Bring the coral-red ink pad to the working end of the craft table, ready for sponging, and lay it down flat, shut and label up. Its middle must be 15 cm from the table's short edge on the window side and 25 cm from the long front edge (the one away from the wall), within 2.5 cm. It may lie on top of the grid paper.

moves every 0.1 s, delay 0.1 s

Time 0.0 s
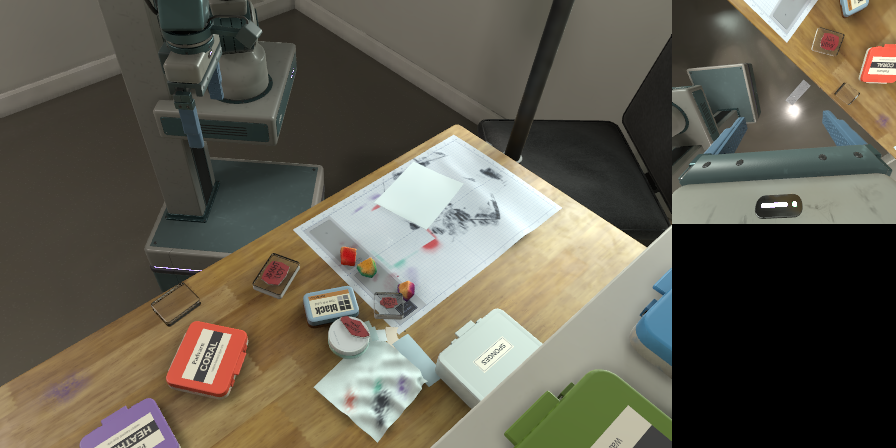C548 R452630419500600501491501400110e447570506

hold
R500501497499504499500
R501503491497510498500
R502507483496514497500
R503511476496516497500
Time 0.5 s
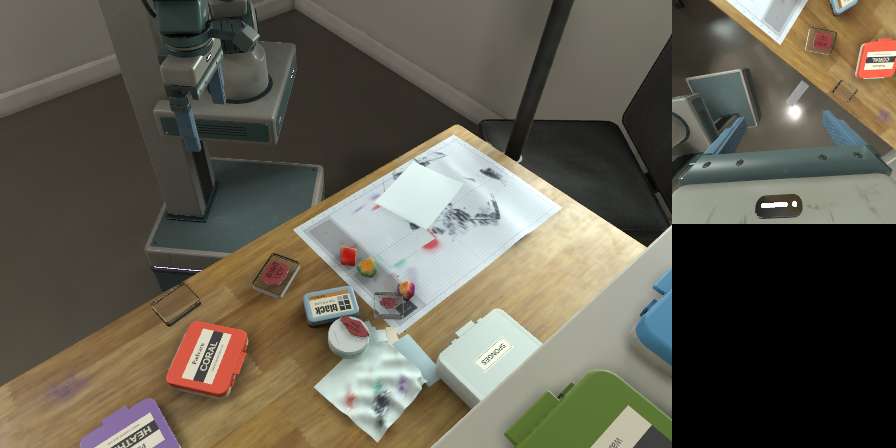C548 R452632415502600497479497402110e447571505

R503514471496518497500
R504515468495518496500
R504516467494518496500
R504517467495517497500
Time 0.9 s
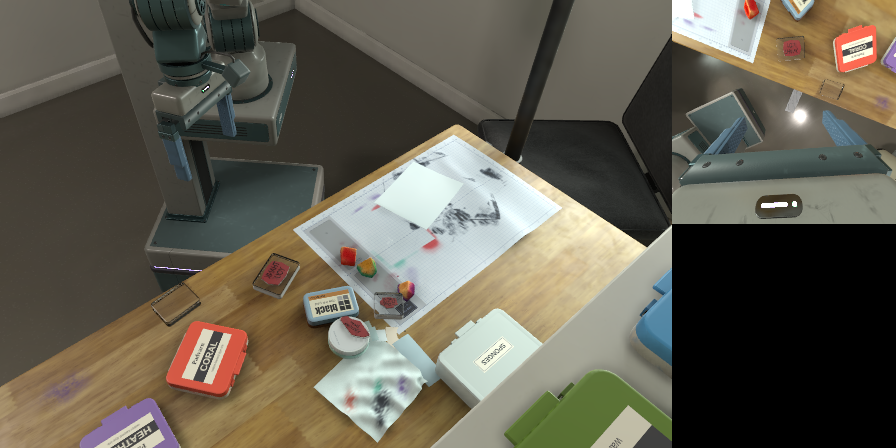C548 R454638402506599489453493412110e449576496

R504517467495517497500
R504518468495518496500
R503518469495518496500
R504519468495517497500
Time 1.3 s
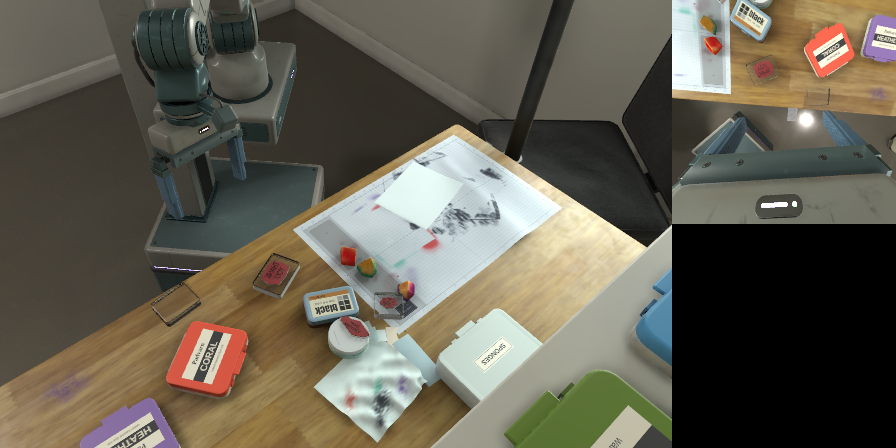C548 R455646388507598481432491428110e451582487

R503519468494517497500
R503520469494518497500
R503520470495518496500
R503521470495518496500
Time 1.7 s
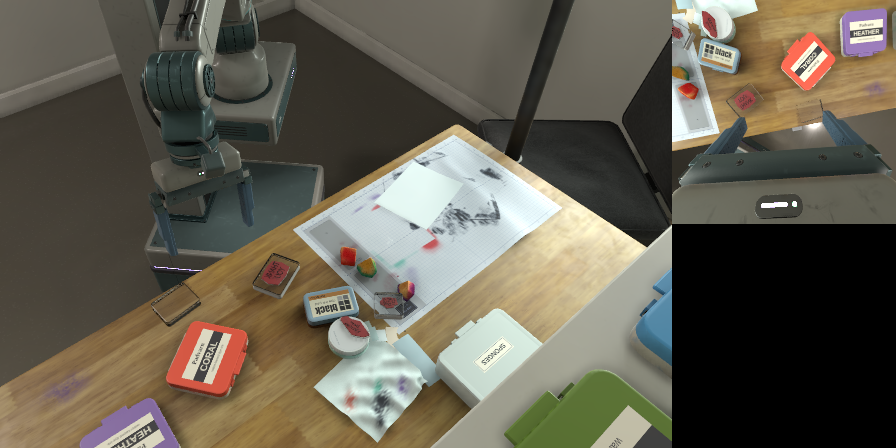C548 R457653376505596473417489446110e453587481

R502521471495518497500
R502521471495517497500
R501523471494517496500
R500524472494517496500
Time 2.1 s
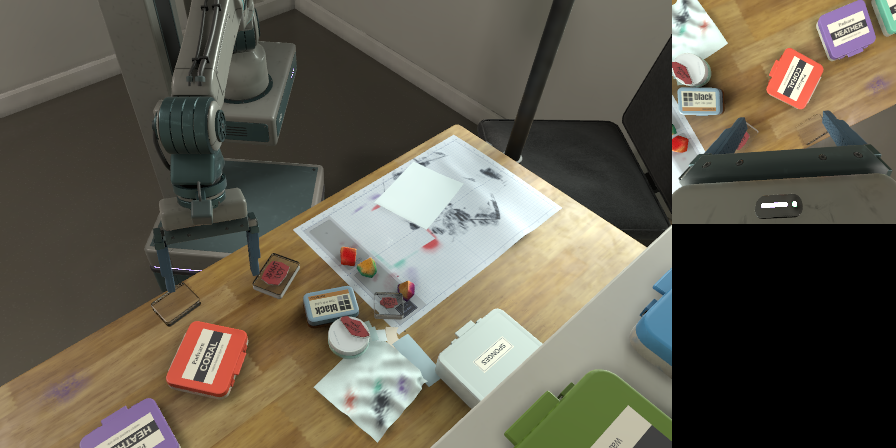C548 R458663363502594466405491470110e457597472

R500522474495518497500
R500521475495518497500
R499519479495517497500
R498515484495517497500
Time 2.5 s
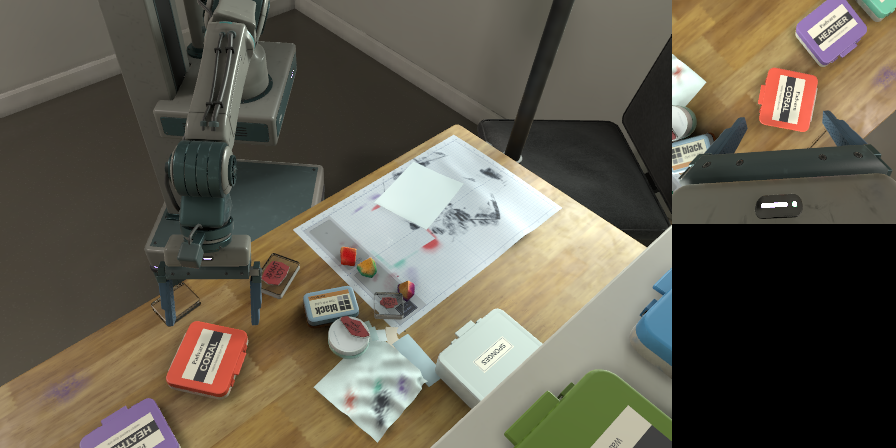C548 R457673351495591458400495500110e460610463

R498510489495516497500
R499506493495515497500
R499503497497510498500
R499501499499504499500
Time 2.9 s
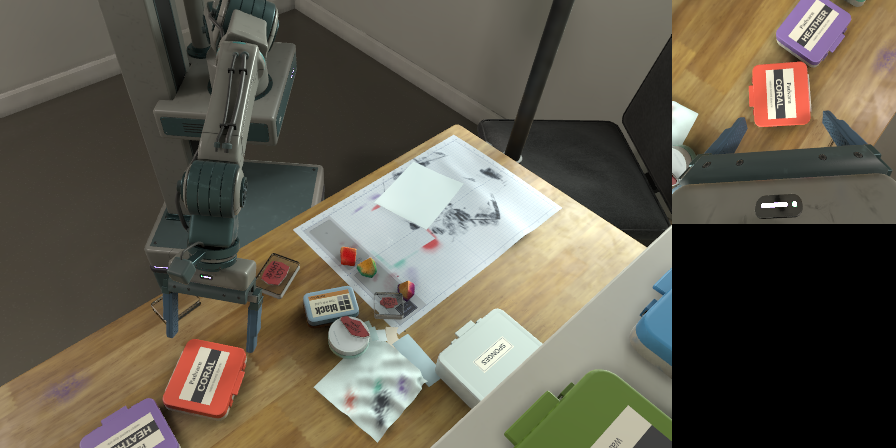C548 R457676348490588454402500521110e464614462

hold
hold
R501500499499500500500
R501500491496499501500
R501501482493499502500
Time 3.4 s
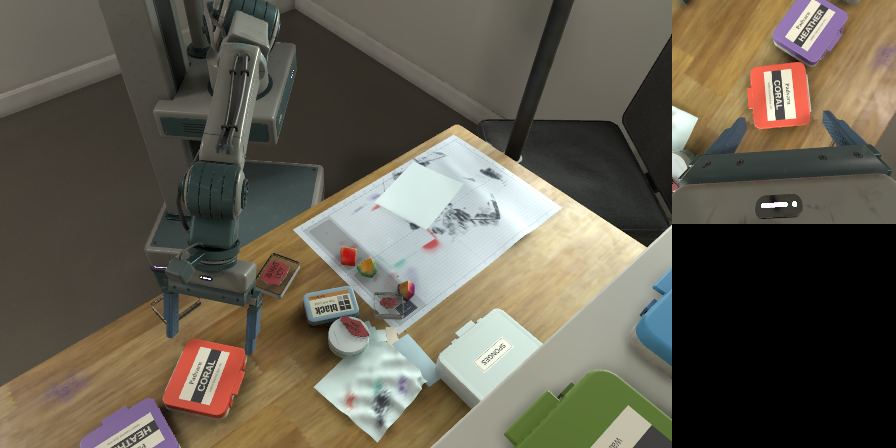C548 R457676347490588453402500522110e464615462

R500504480493499502500
R500507484495499501500
R499509488497499500500
R499512489
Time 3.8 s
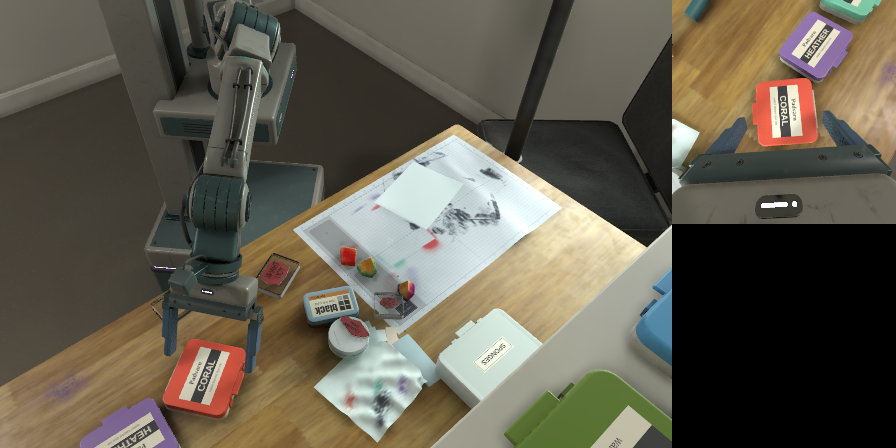C548 R457678340488584446402500521110e463619459

R498512492
R499510494
R499506496
R499503497
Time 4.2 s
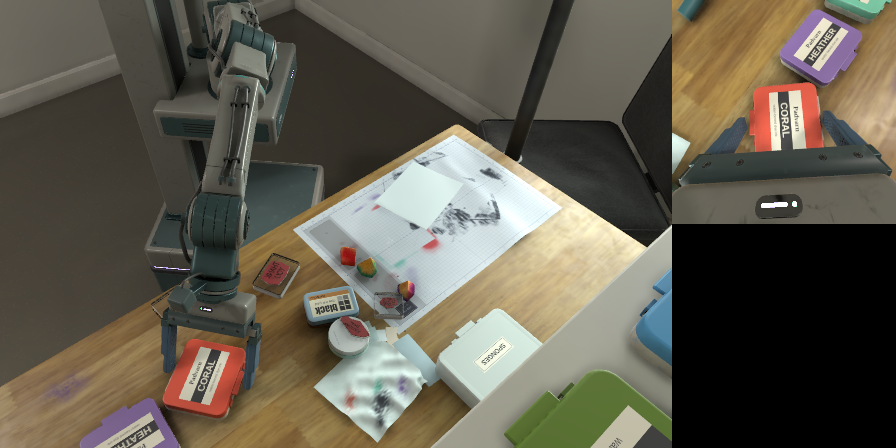C548 R456683337489583445402500520110e462625456

hold
R500500500
R501500500500500500493
hold
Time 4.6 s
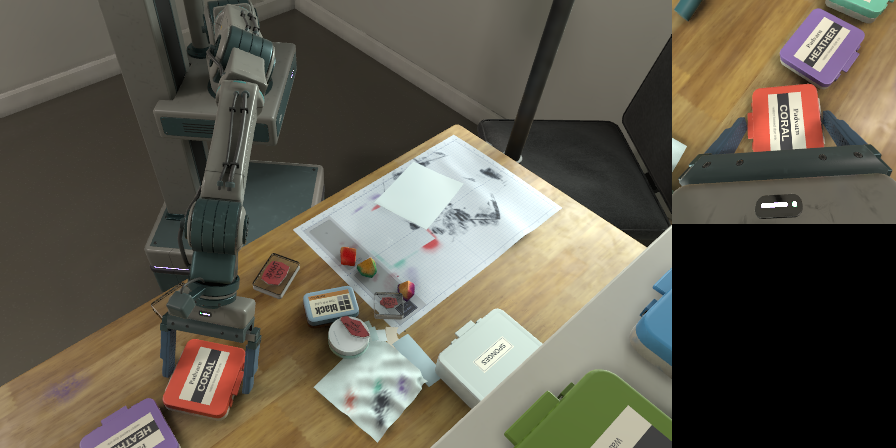C548 R456684336489583445402500520110e461627456

R500500500500500500493
hold
R500500501500500500493
hold
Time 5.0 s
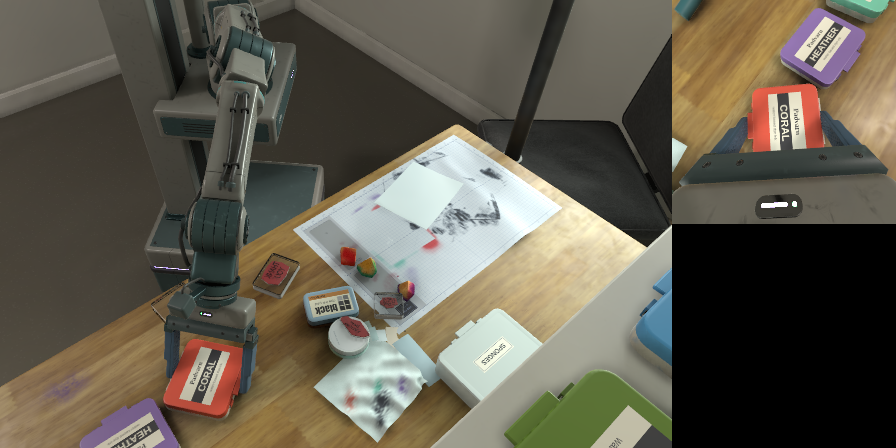C548 R456684336489583445402500520100e461627456

R500500500
R500500500500500500504
hold
R500500500
hold
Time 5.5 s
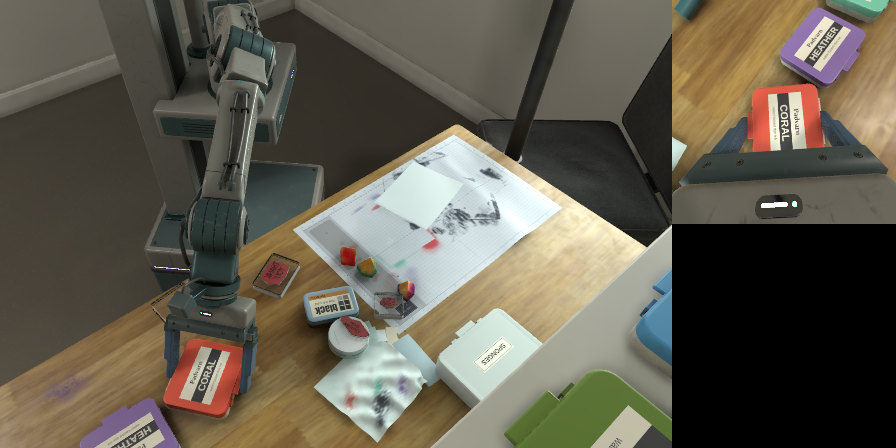C548 R456684336489583445402500520100e461627456

hold
R500492500
R502484502
R509474506
R519470512
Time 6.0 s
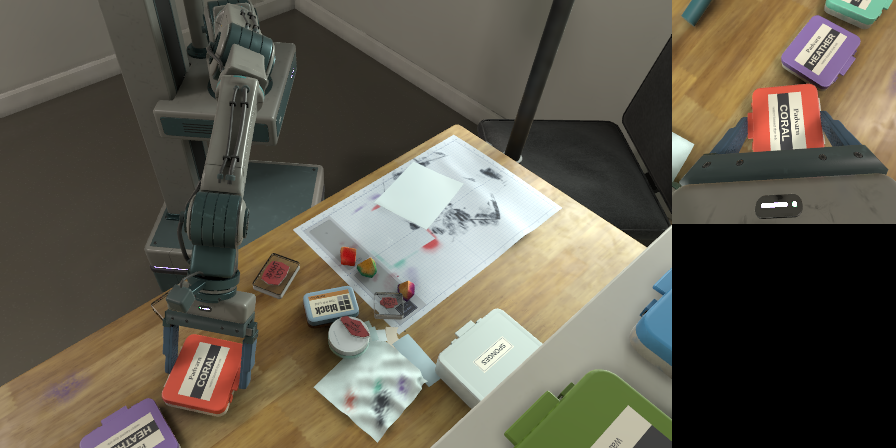C548 R458678337489583445402500520100e462624457

R531473519499496500500
R540481526500493500500
R545489529500491500500
R546494529500489500500
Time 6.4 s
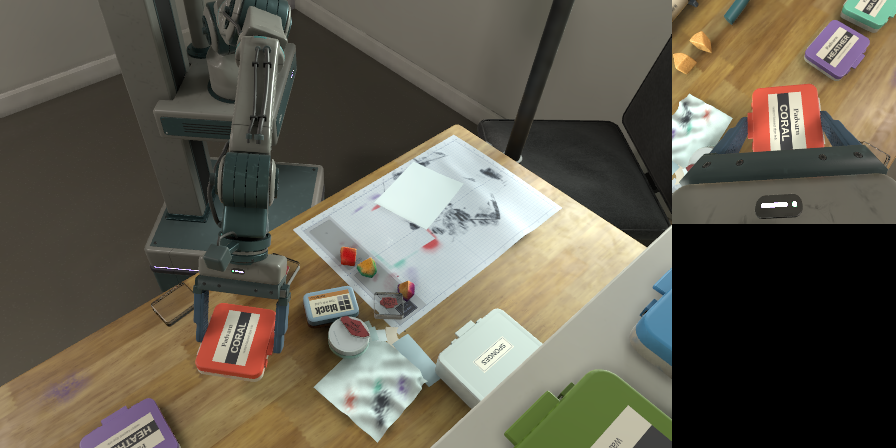C548 R473669347494583444401500511100e471610467

R547497530500489500500
R547499530500489500500
R547500530500489501500
R546499529501489501500
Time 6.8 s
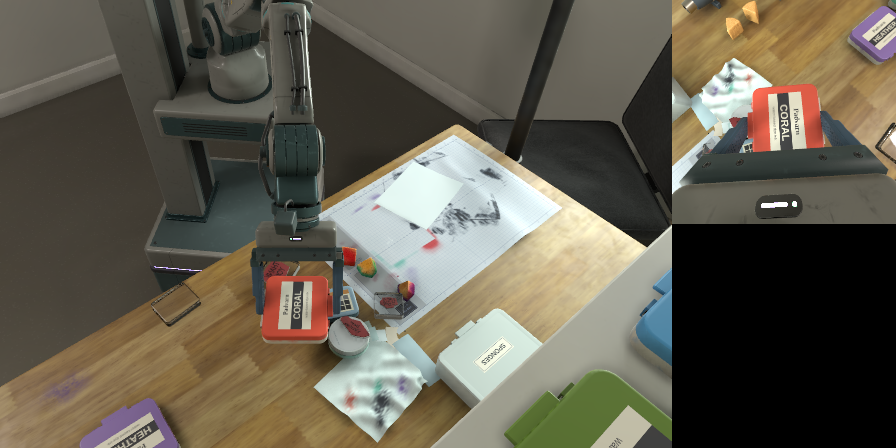C548 R493669360503583444400500495100e478600477

R547499530501489500500
R547500530500489499500
R547500530500489500500
R547500530500489500500
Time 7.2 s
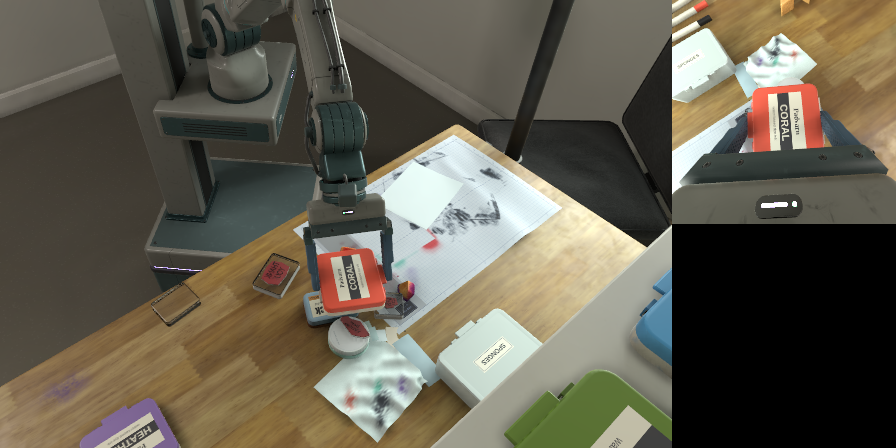C548 R511669371511583445402500480100e481596483

R546500530500489500500
R546499530500489500500
R547500530501489500500
R547499530500489500500
